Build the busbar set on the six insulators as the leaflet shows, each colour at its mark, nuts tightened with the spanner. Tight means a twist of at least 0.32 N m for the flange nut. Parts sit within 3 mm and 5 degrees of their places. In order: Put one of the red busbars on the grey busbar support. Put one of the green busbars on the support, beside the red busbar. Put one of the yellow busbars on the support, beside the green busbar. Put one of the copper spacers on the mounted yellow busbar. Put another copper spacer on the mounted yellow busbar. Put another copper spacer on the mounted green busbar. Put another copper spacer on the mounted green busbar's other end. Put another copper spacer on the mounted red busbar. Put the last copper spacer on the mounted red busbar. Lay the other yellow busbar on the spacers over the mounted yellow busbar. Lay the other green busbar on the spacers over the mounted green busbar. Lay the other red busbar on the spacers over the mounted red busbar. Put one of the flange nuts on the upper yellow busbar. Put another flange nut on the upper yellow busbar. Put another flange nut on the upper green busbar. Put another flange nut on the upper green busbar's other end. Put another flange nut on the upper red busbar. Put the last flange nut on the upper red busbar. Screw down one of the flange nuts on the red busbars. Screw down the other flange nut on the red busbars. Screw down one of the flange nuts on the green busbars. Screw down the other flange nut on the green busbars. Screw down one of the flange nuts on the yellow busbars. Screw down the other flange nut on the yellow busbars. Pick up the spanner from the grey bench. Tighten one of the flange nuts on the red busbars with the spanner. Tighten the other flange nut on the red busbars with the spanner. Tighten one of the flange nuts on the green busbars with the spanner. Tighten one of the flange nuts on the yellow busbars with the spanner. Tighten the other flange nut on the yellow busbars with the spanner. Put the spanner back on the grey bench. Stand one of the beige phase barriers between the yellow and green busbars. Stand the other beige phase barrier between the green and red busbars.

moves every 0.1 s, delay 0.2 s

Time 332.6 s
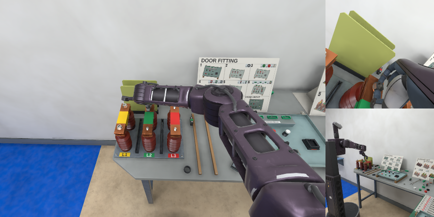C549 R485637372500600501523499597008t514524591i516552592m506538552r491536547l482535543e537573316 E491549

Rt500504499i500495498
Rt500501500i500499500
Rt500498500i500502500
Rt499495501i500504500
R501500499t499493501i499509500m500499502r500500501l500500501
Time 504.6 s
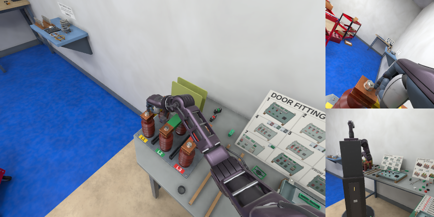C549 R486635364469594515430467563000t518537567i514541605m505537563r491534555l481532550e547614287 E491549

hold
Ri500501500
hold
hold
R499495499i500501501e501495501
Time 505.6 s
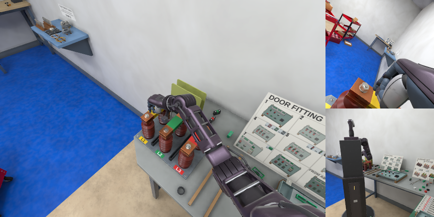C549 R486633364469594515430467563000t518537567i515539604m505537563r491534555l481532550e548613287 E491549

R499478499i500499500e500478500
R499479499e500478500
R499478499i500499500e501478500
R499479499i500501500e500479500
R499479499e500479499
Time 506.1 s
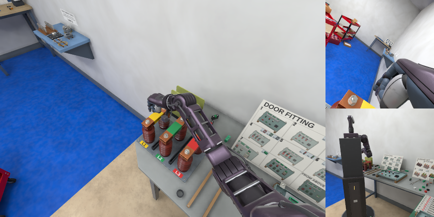C549 R486633364469594515430467563000t518537567i515539604m505537563r491534555l481532550e548613287 E491549

R499482498e500479499
R499487498i499501501e500482498
Ri499500500
Ri500502501
R499500500
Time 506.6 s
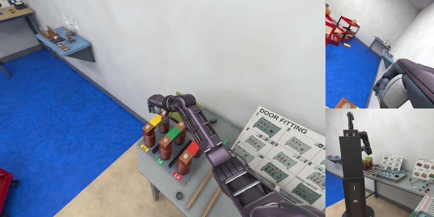C549 R486635364469594515430467563000t518537567i515539604m505537563r491534555l481532550e547614287 E491549

Ri500501500
hold
hold
B499498498
Ri500501501 B497492493
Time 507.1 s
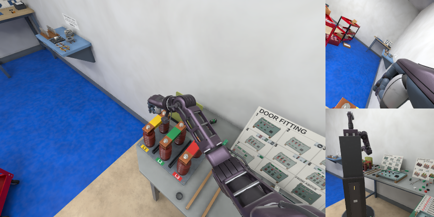C549 R486635364469594515430467563000t518537567i515538604m505537563r491534555l481532550e547614287 E491549

B495485486
B493478479
Ri499501501 B491471474
B489465468
B486459463
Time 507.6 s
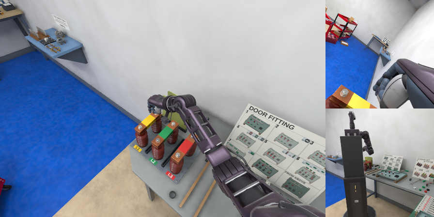C549 R486635364470594515430467563000t518537567i515540604m505537563r491534555l481532550e548614287 E491549

B484455458
B482450453
B481447449
B479442446
B478439443
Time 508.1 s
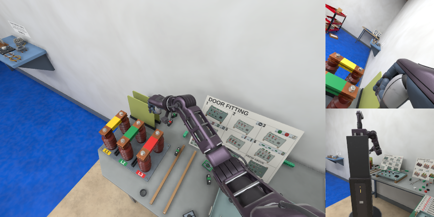C549 R486635364469594515430467563000t518537567i515539604m505537563r491534555l481532550e548614286 E491549

B477437441
B477436440
B476435439
B476435438
B477437440
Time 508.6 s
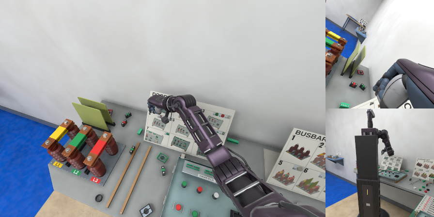C549 R486635364469594515430467563000t518537567i515539604m505537563r491534555l481532550e548614286 E491549

B477437441
B478438443
B479442446
B481446449
B482449453
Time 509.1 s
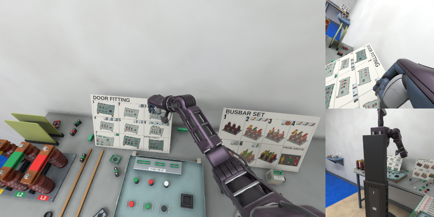C549 R486635364469594515430467563000t518537567i515539604m505537563r491534555l481532550e542614288 E491549

B484454457
B486460462
B488465467
B490470473
B492477479
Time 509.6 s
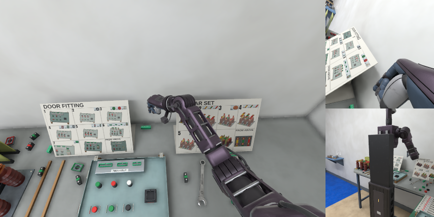C549 R485635364469594515430467563000t518537567i515539604m505537563r491534555l481532550e544614288 E491549

B495484485
B497491491
hold
hold
hold
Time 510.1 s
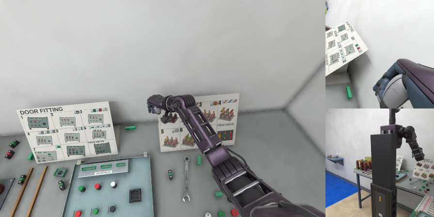C549 R485635364469594515430467563000t518537567i515539604m505537563r491534555l481532550e546614287 E491549

hold
hold
hold
hold
hold
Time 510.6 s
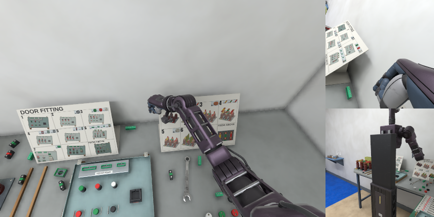C549 R486635364469594515430467563000t518537567i515539604m505537563r491534555l481532550e547614287 E491549

hold
Rt500501504i499506502
Rt499496520i498521504
Rt497478535i497534503
Rt495458530i499540498
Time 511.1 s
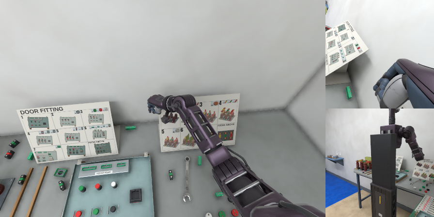C549 R486635364469594515430467563000t517537575i514546606m505537563r491534555l481532550e547614287 E491549

Rt496458515i500531496l501500500
Rt499475502
Rt500489498
hold
hold
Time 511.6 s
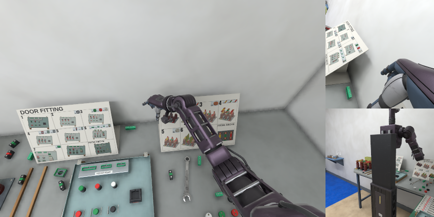C549 R486635364469594515430467563059t513491604i513588604m505537563r491534555l482532550e547614287 E491549

hold
R498499498501498500500
R496497496502496501500
R493496495504494502500
R491495493505492503500
R489493492507490504500e507498501
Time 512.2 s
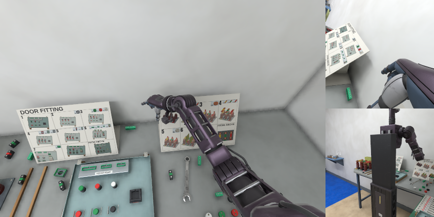C549 R485634363467593516427465559060t513490603i513589604m505537563r491534555l482532550e548614287 E491549

R488491491508489506500e509497501
R487490490509488507500e509497501
R487489488510487508500e509498501
R486488487512487509500e510498501
R488487488513488510500e511498500
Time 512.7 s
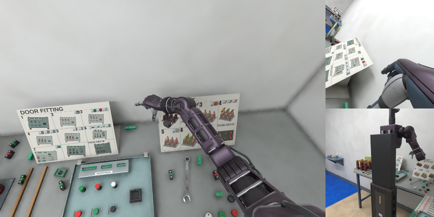C549 R478629359453586522422448536060t513490603i513589604m505537563r491534555l482532550e551613287 E491549

R489486489513490511500e511497500
R492485491513492511500e512496500
R494486492513495511500e513496500
R498487494513497511500e514496499
R501489497512500511500e514496499
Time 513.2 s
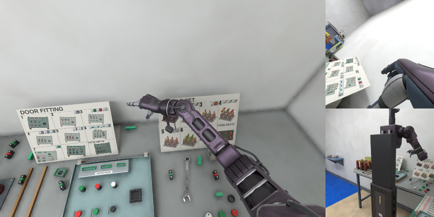C549 R474622355437571530429431513060t513490603i513589604m505537563r491534555l482532550e557611287 E491549

R505493501510504509500e514495499
R509498504508507507500e515495499
R513503507507509504500e515495498
R516509509505512501500e515495498
R519517509502513498500e516494498
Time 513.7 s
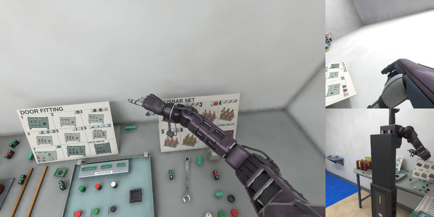C549 R477619357431555546440420505060t513490603i513589604m505537563r491534555l482532550e565609287 E491549

R523525509500514494500e517493498
R526532507498513489500e516493498
R528538503495512486500e516492497
R529542498493510483500e516492497
R531546493491508481500
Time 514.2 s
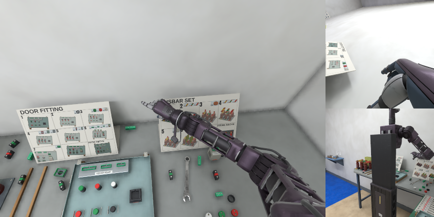C549 R492635361453566559431431522060t513490603i513589604m505537563r491534555l482532550e572605286 E491549

R532548487489505480500
R533549480487502479500e515491496
R533546474486499479500e515492495
R532547466484495479500e515493494
R531544461484492481500e514492495
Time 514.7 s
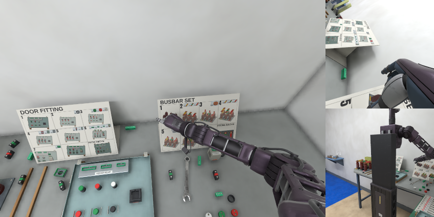C549 R509659352482587545414464536060t513490603i513589604m505537563r491534555l482532550e580601284 E491549

R527534463485492486500e512491497
R525529462485491488500e511491497
R522524462486490490500e511492497
R518518463487489493500e509493497
R516514465488490495500e509494497
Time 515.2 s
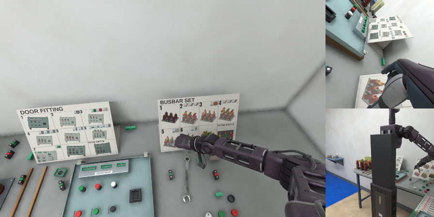C549 R522675335497597523405490529060t513490603i513589604m505537563r491534555l482532550e586598282 E491549

R513511468489491496500e507495497
R511508472490492498500e506496498
R508505476492493499500e505496498
R506503481493495500500e504496498
R504502485495496500500e503497498
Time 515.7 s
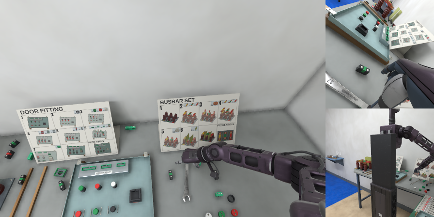C549 R529680320500600506401500515060t513490603i513589604m505537563r491534555l482532550e589595281 E491549

R503501489496497500500e502498499
R501500493498498500500
hold
hold
R499500500
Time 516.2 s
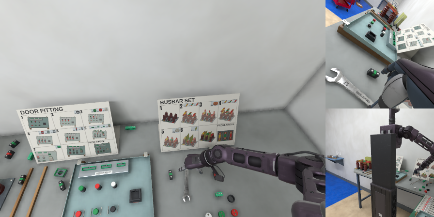C549 R530681315500600500401500510060t513490603i513589604m505537563r491534555l482532550e590595280 E491549

hold
R499502500t500506501i500494501
R499511500t500510499i500488496
R499521500t500512494i500487492
R498527499t500513488i500488487
R498527500t500510488i501490491
R499524499500500500500t500511492i501490495
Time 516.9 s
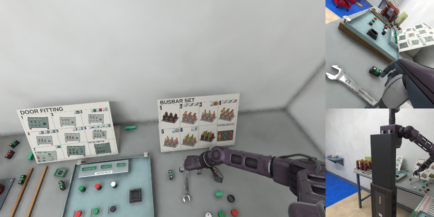C549 R530688315500600500401500510037t513505598i513572596m505537563r491534555l482532550e586600279 E491549

R499519499t501510497i501492499
R499512499t500503499i500496499m500500499l500500499
Rt500503500i500498500
hold
hold
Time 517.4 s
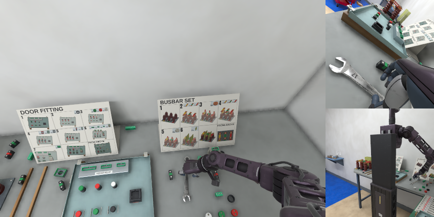C549 R530696315500600500401500510021t513516591i514561591m505537562r491534555l482532550e581606278 E491549

Rt500500499i500497499
Rt500505499i501493498m500500498r500500498l501501499
Rt500501499i500498499m500500501r501500500l501500500
R499499501t501500500i500503501m500500501r500500501
Ri499504501l500500501
hold
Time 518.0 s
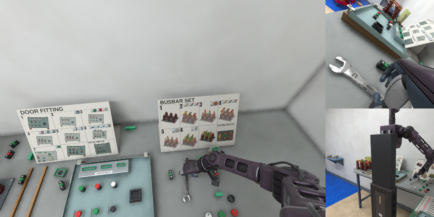C549 R530696315500600500401500510015t513519590i514557590m505537562r492534554l482533549e581605278 E491549

hold
R499508500
R500516501500499500500
R500519501
R500515501
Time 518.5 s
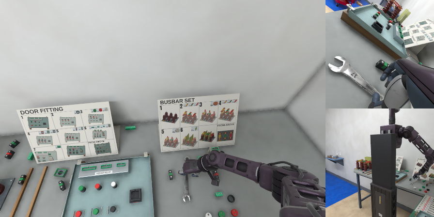C549 R530698315500600500401500510017t514518590i514560591m505537562r491534555l482533550e578608278 E491549

R499514500
R499512499
R499507500
hold
hold
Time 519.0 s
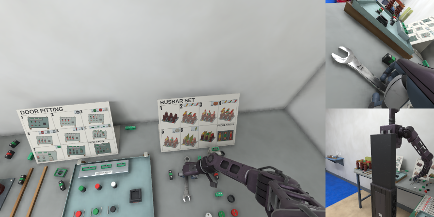C549 R530705316500600500400500509017t514518590i514560591m505537562r491534555l482533550e571612277 E491549

Rt500505500i500496501
hold
Ri500496501
Ri500496501
Rt500502501i500496501
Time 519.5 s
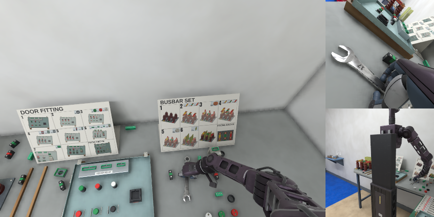C549 R530705316500600500400500509012t514523590i514557591m505537562r491534555l482533550e571612277 E491549

Ri500496501
Rt500503500i500496500
Rt500503500
Rt500500499i500499499
Rt501504498i501495498m500500498r500500498l500500499
Rt501508496i502491496m500500497l501500498
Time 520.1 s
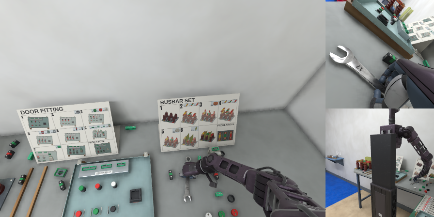C549 R530706316500600500400500509006t515526590i515552590m505537561r491534554l482533549e572612277 E491549

Rt501509496i502490496r500500497
Rt501510496m500500497l501500498
Ri501490496r500500498l501500498
Rm500500497r500500498l500500498
R499496499r500500498l500500498
R499492500m500500498r500500498l500500498
R499489500m500500498r500500498
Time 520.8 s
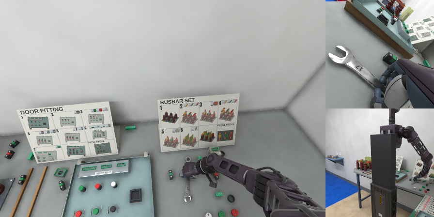C549 R530706316500600500400500509005t515526590i515551591m505537556r492534551l482533546e572612277 E491549

R500488500
R499481500m500501498r500501498l500501499e518486505
R499473500e523480507
R500469499
R500470499
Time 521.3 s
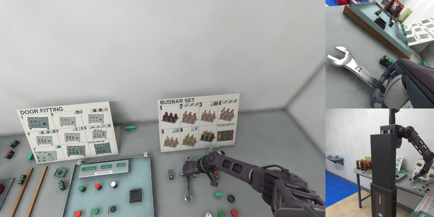C549 R530699316500600500400500509005t515526590i515550591m505537554r492534548l482533544e580606279 E491549

R499481499r500501499l500501499
hold
hold
hold
R499499499
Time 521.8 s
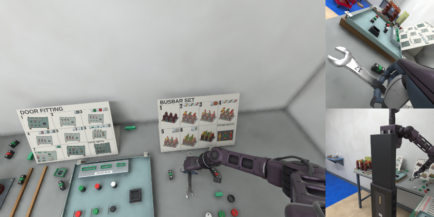C549 R530689316500600500400500509005t515526590i515550591m505538553r492535547l482535543e585601279 E491549

Rr499501500l501499502
Rt501508496
Rl501499501
Rl501499501
Rt501509495i501493497
Rt501510495i501494498l501499501
hold
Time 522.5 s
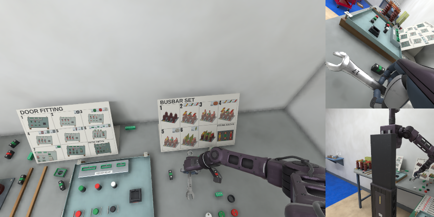C549 R530689316500600500400500509005t515525591i516548590m505538553r491536548l482533545e585601279 E491549

hold
hold
hold
R499485500
R501471503500500499500
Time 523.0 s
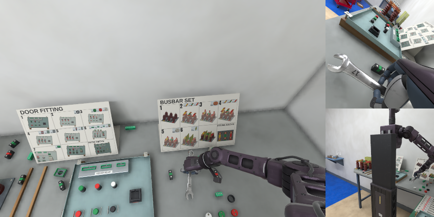C549 R530689316500600500400500509005t514525592i516548590m505538553r491536548l483533545e585601279 E491549

R505460510499500496500
R509457517498501492500
R512454524498502490500
R513456525498502490500e507471515
R513455526498502489500
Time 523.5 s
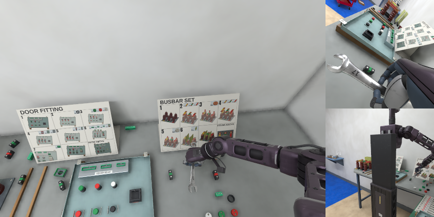C549 R534671322508600498401508511005t514525592i516548590m505538553r491536548l483533545e592588284 E491549

R513456526498501489500
R513456526498501489500
R513458525498502490500
R511464521498502491500
R508474515498501493500
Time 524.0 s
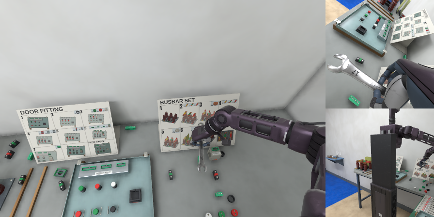C549 R542650335526596495404526513005t514525592i516548590m505538553r491536548l483533545e593577290 E491549

R503485508
hold
hold
hold
hold
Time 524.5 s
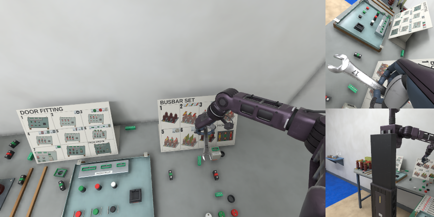C549 R544643339532595493406532513005t514525592i516548590m505538553r491536548l483533545e592574293 E491549

hold
hold
R499500498
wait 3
B500502501
B501506503
B503512506
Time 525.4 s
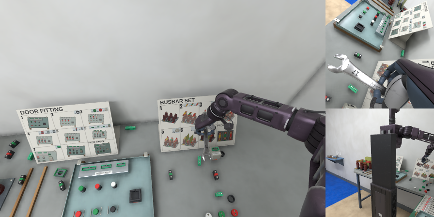C549 R544643339532595493406532513005t514525592i516548590m505538553r491536548l483533545e591574293 E491549

B505519510
B506525514
B507532518
B508538521
B509544524
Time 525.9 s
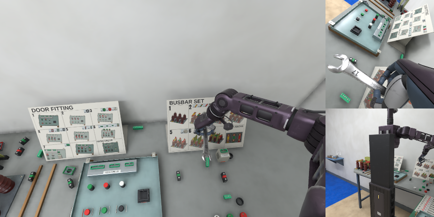C549 R543643339532595493406532513005t514525592i516548590m505538553r491536548l483533545e591574293 E491549

B510548526
B511553529
B511558531
B512562534
B513565536
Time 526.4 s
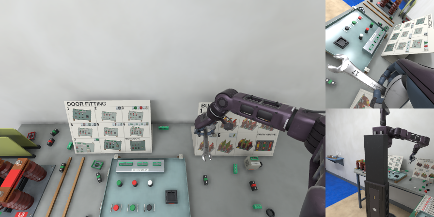C549 R544643339532595493406532513005t514525592i516548590m505538553r491536548l483533545e591574293 E491549

B514568538
B514571538
B514573539
B514573540
B514574541
